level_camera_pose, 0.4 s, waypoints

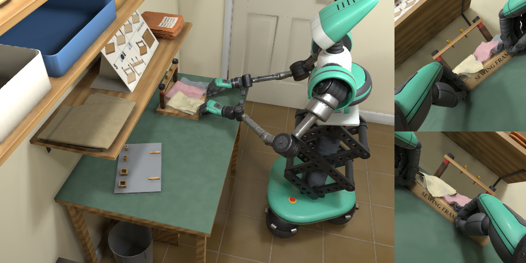R 75 1267 1691, -65 76 -2, -76 -65 -1, 0, tips 16 48 123, 19 55 126, 5 40 120, -12 46 121, -28 49 110. L 39 1265 1538, -58 76 30, 67 65 -36, 0, tips 15 -41 124, 22 -51 125, 4 -46 123, -12 -46 120, -28 -53 109. Base. Camera 1286, 0 67 74, 100 0 0
R519817673435576498424435499000t500500500i500500500m500500500r500500500l500500500 L510816634442576530567565464000t500500500i500500500m500500500r500500500l500500500 B500500500

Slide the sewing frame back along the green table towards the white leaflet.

R510817676435576498424435499000t503523488i501484494m500503502r500501500 L501818637442576529567565464000t500496499i499503499m499496502r499496502
